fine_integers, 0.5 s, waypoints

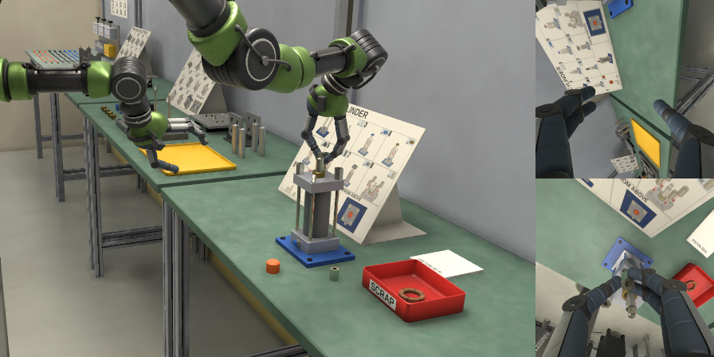R 613 38 214, 0 0 -100, 64 -77 0, 6, tips 0 -11 145, 12 12 147, -12 12 146. L 363 228 187, 81 13 -56, -58 28 -77, 80, tips 0 49 145, 12 -48 147, -12 -48 147. Base. Camera -93 -1100 569, 43 85 -30, 90 -44 4
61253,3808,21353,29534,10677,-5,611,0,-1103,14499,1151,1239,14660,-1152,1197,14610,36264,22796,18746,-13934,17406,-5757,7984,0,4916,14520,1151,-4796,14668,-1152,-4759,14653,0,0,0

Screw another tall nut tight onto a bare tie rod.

61189,3568,20752,29531,10668,11,0,0,-30,14048,1152,57,14173,-1152,503,14368,36268,22819,18741,-13927,17397,-5763,8024,0,4937,14520,1152,-4759,14643,-1152,-4734,14644,-16,-4,3
